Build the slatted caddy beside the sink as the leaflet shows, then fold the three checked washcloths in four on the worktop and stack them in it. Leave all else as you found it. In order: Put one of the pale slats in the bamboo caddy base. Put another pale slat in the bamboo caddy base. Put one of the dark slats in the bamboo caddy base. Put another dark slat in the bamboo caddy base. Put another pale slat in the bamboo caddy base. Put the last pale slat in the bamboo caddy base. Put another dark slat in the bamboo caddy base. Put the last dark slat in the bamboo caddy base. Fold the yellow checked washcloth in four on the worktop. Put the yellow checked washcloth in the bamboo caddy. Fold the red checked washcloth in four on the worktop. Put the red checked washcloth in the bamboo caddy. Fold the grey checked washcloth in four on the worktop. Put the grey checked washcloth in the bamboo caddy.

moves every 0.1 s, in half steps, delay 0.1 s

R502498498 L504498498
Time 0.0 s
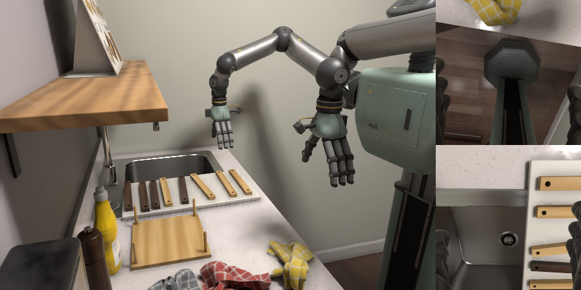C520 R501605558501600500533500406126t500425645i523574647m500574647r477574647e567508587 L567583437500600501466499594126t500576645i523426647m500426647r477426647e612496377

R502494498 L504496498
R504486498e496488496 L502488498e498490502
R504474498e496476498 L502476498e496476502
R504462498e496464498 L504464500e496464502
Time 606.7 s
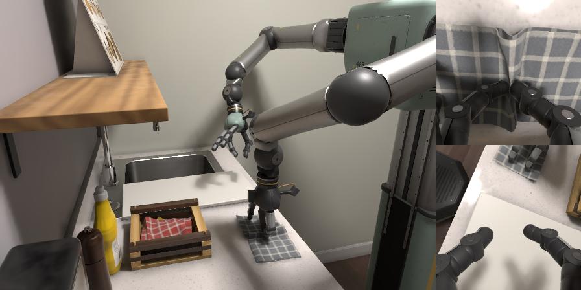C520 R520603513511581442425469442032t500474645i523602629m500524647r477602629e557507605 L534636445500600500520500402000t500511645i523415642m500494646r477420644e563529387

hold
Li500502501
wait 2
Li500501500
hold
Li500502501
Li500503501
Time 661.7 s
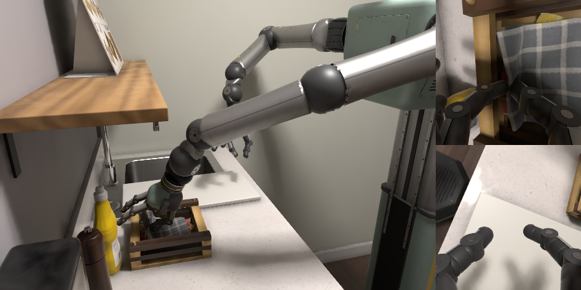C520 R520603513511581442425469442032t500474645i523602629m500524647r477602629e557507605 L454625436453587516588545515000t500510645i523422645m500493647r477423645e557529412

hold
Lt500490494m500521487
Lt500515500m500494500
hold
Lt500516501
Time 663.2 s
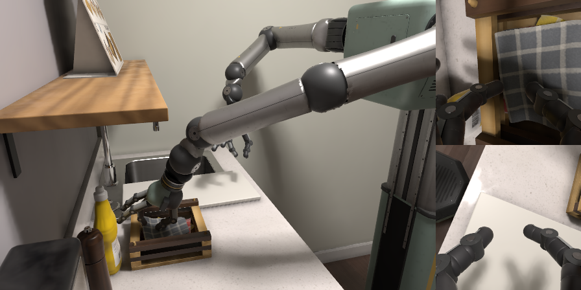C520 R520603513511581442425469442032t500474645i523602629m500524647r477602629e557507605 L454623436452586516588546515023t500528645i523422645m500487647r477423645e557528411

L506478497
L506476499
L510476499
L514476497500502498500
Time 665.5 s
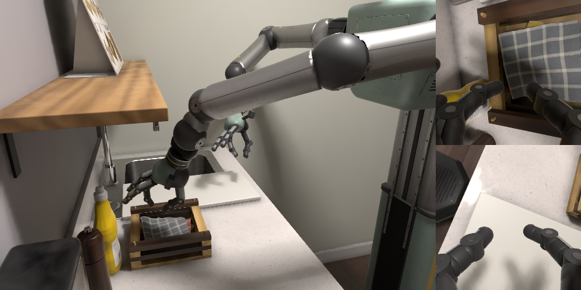C520 R520603513511581442425469442032t500474645i523602629m500524647r477602629e557507605 L460608435457588519590542510023t500528645i523422645m500487647r477423645e557514396

L529488487500504498500t500504500i500483489m500485500
L538486481502506498500t500508500i500491493m500487500
L548484478502508498500t500511500m500488500
L554482477500510498500t500512500m500488500
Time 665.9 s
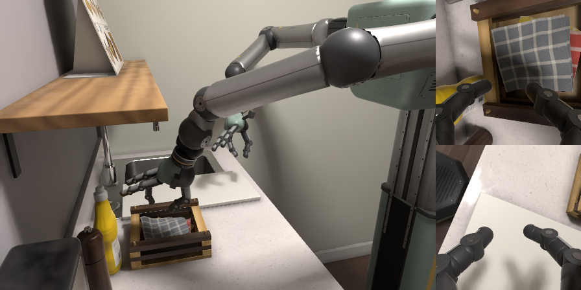C520 R520603513511581442425469442032t500474645i523602629m500524647r477602629e557507605 L465606433458588521591541508040t500530645i523400631m500472647r477399630e559512389

L556480475500510498500t500512500m500488500
L557480473500510496500
L557482473500510496500e526476456
L554482475500510496500
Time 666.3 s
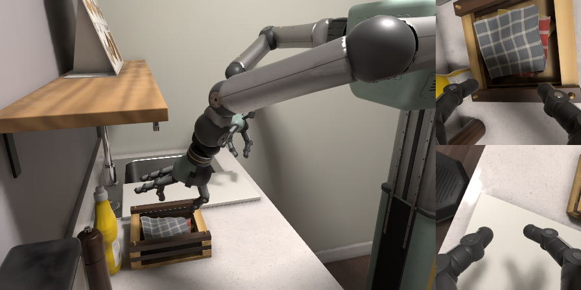C520 R520603513511581442425469442032t500474645i523602629m500524647r477602629e557507605 L476602428461589523592540501065t500542645i523397629m500459647r477398630e565508376

L556482475500510496500
L556482475500508496500
L558484475500508496500
L560484475500508496500
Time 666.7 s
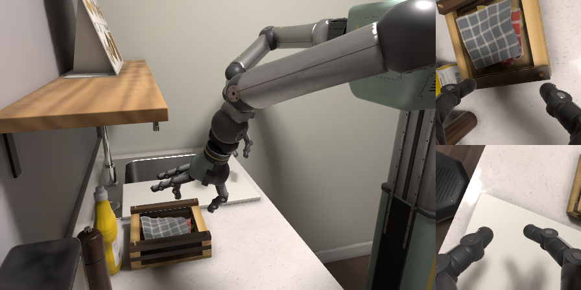C520 R520603513511581442425469442032t500474645i523602629m500524647r477602629e557507605 L489598422465590526592538494069t500544645i523397629m500457647r477398630e574503364

L560488477500506496500
L562490477500506496500e535486465
L562490477500506496500e533486471
L564492478500504496500e535488471
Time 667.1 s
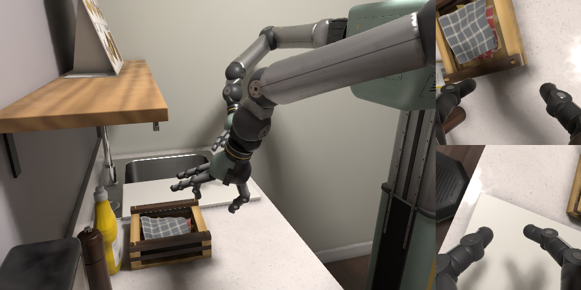C520 R520603513511581442425469442032t500474645i523602629m500524647r477602629e557507605 L500596418468591527593536490069t500544645i523397629m500457647r477398630e581500357

L564492478500504496500
L564490478500506496500
L562490479500506496500
L562492479500504496500
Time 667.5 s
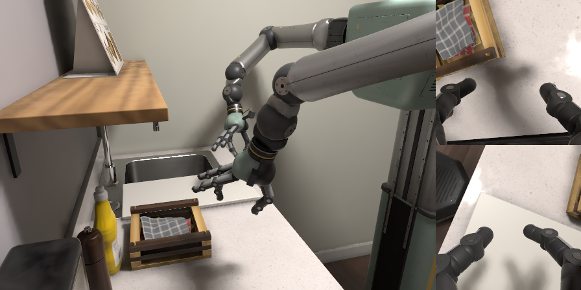C520 R520603513511581442425469442032t500474645i523602629m500524647r477602629e557507605 L515594413471591529593534486069t500544645i523397629m500457647r477398630e592498348

L556492481500504496500
L548492484500504496500
L535494489
L523498492500502498500
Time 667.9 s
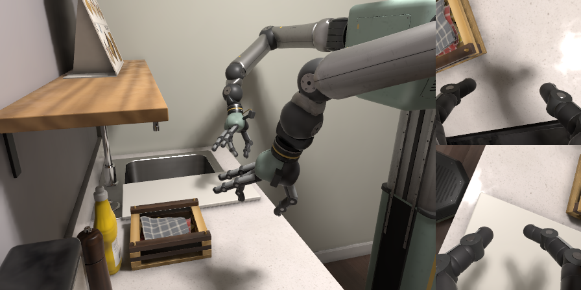C520 R520603513511581442425469442032t500474645i523602629m500524647r477602629e557507605 L525593409474592529593532483069t500544645i523397629m500457647r477398630e599498345

L512498497
L504498498
hold
hold
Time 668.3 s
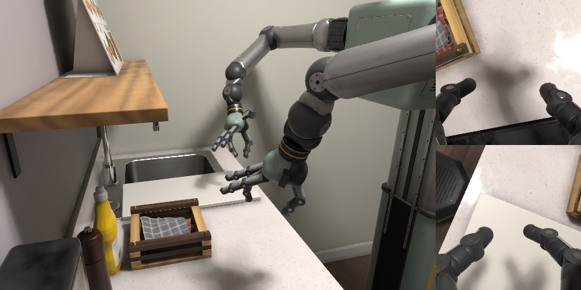C520 R520603513511581442425469442032t500474645i523602629m500524647r477602629e557507605 L528592408475592530593531483069t500544645i523397629m500457647r477398630e601498343

hold
hold
L502498500
hold
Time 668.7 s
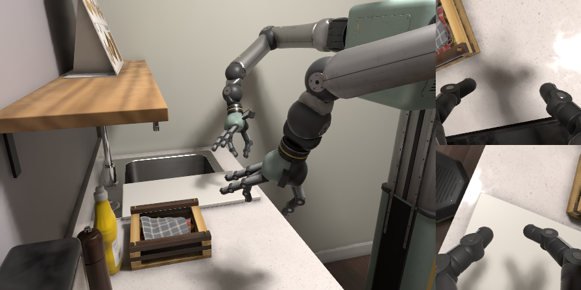C520 R520603513511581442425469442032t500474645i523602629m500524647r477602629e557507605 L528592408475592530594531483069t500544645i523397629m500457647r477398630e601498343

hold
hold
L502500500
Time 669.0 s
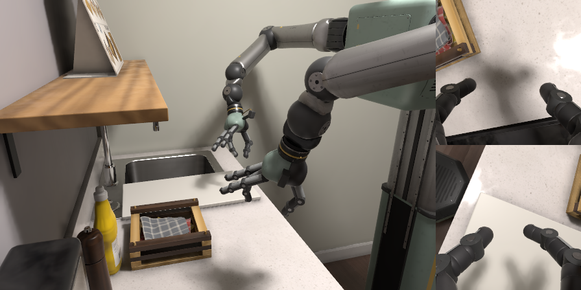C520 R520603513511581442425469442032t500474645i523602629m500524647r477602629e557507605 L528592408475592530594531483069t500544645i523397629m500457647r477398630e601498343

done
